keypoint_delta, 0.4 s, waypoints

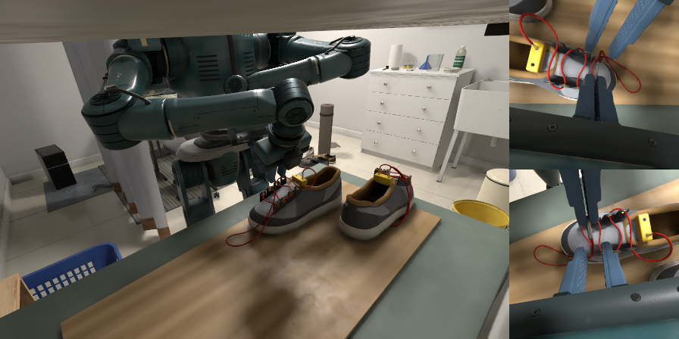R 35 279 531, -11 88 46, 85 -16 51, 20. L 9 282 577, 29 83 -47, -85 0 -52, 2. Base. Camera 447, -2 45 89, 100 6 0

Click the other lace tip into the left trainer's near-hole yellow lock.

R503534457496447577495431571 L500500500504500502496500498 B500500500
